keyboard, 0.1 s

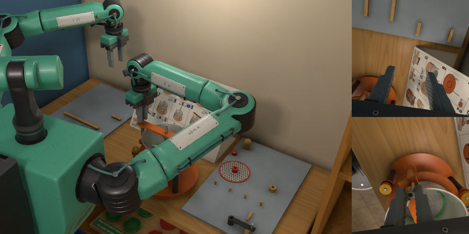R -95 884 1220, 1 100 0, 67 0 74, 14. L -210 785 1453, 0 100 1, 54 -1 84, 47. Base. Camera 1108, 2 58 81, 100 -3 0

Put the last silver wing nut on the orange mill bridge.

R> f2 x14
